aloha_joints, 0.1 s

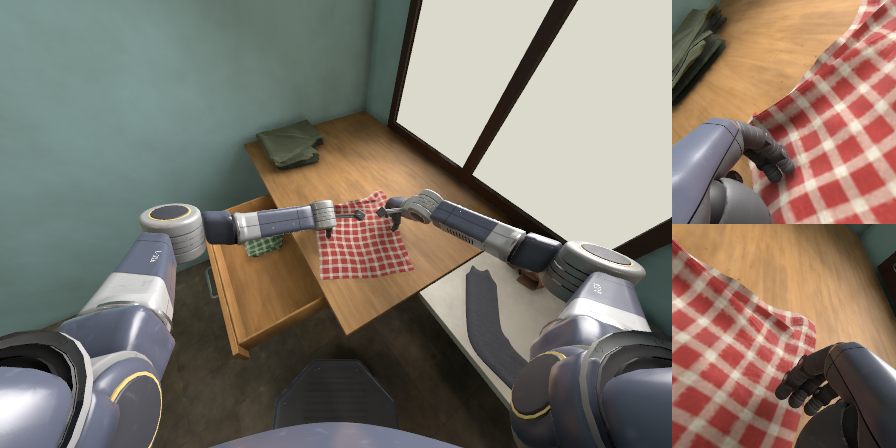R joints 44 68 -101 76 43 -43 44, 607 -196 784, 3 0 -100, 99 14 3, 47, tips 15 16 124, 21 78 126, 4 78 125, -13 78 122, -28 80 109. L joints 14 69 -103 71 34 -61 81, 584 27 775, 1 0 -100, -100 -5 -1, 47, tips 15 -16 124, 23 -78 125, 7 -78 125, -10 -40 66, -21 -40 59. Torso joints 553. Base. Head 0 52. Camera 109 -1 1407, 61 0 -79, 0 -100 0
[0.250, 1.203, -1.793, 1.245, 0.588, -1.057, 1.421, 0.49, 0.015, -0.016, 0.124, 0.023, -0.078, 0.125, 0.007, -0.078, 0.125, -0.010, -0.040, 0.066, -0.021, -0.040, 0.059, 0.763, 1.179, -1.764, 1.328, 0.753, -0.754, 0.769, 0.49, 0.015, 0.016, 0.124, 0.021, 0.078, 0.126, 0.004, 0.078, 0.125, -0.013, 0.078, 0.122, -0.028, 0.080, 0.109, 0.553, 0.000, 0.000, 0.000, 0.001, 0.906]

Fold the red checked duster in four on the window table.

[0.250, 1.200, -1.796, 1.242, 0.583, -1.055, 1.424, 0.48, 0.015, -0.017, 0.125, 0.023, -0.078, 0.125, 0.006, -0.078, 0.125, -0.010, -0.040, 0.066, -0.021, -0.040, 0.059, 0.757, 1.167, -1.769, 1.310, 0.754, -0.740, 0.763, 0.50, 0.015, 0.015, 0.125, 0.021, 0.078, 0.126, 0.004, 0.079, 0.125, -0.013, 0.078, 0.122, -0.027, 0.079, 0.110, 0.553, 0.000, 0.000, 0.000, 0.002, 0.906]
